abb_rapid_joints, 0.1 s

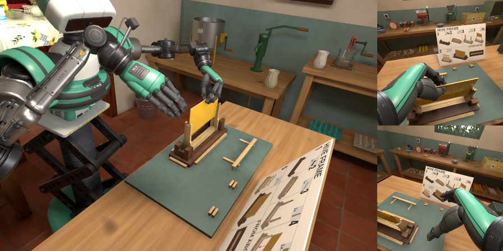R joints 79 57 -34 127 67 -91 80, 488 -150 333, 20 46 -87, 96 -25 9, 96, tips 15 -12 123, 21 106 124, 4 106 125, -13 107 122, -28 104 102. L joints 79 65 -57 114 84 -56 50, 536 133 220, -4 -55 -83, -99 13 -4, 0, tips 16 -38 124, 25 -51 126, 7 -53 125, -10 -43 56, -22 -42 51. Torso joints 205. Base. Camera 729 -674 629, -26 80 -54, 93 35 7
T_ROB_R: MoveAbsJ [79.3,57.0,-34.2,126.9,67.4,-91.1,79.7], vmax, fine, tool0;
T_ROB_R: g_MoveTo 96.0;
T_ROB_R: Set_thumb [15.0,-12.1,123.1];
T_ROB_R: Set_index [21.1,105.7,124.2];
T_ROB_R: Set_middle [4.0,106.3,125.3];
T_ROB_R: Set_ring [-12.5,106.7,121.6];
T_ROB_R: Set_little [-28.2,104.4,102.2];
T_ROB_L: MoveAbsJ [78.9,64.9,-57.4,114.0,84.0,-55.6,50.2], vmax, fine, tool0;
T_ROB_L: g_MoveTo 0.0;
T_ROB_L: Set_thumb [15.8,-38.5,124.0];
T_ROB_L: Set_index [25.0,-51.1,125.8];
T_ROB_L: Set_middle [6.5,-52.7,125.3];
T_ROB_L: Set_ring [-9.7,-42.6,55.5];
T_ROB_L: Set_little [-21.9,-41.6,50.9];
Set_torso [204.9];
Set_base [0.0,0.0,0.0];

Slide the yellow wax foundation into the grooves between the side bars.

T_ROB_R: MoveAbsJ [79.5,56.9,-34.1,126.9,67.5,-91.2,79.7], vmax, fine, tool0;
T_ROB_R: Set_thumb [14.9,-12.0,123.1];
T_ROB_L: MoveAbsJ [79.1,65.8,-60.7,114.5,82.8,-52.8,50.3], vmax, fine, tool0;
T_ROB_L: Set_thumb [17.4,-50.1,119.9];
T_ROB_L: Set_index [22.0,-43.1,122.8];
T_ROB_L: Set_middle [5.8,-47.2,122.7];
T_ROB_L: Set_ring [-9.8,-42.4,55.7];
T_ROB_L: Set_little [-21.6,-41.6,51.0];
Set_base [0.0,-0.1,0.0];
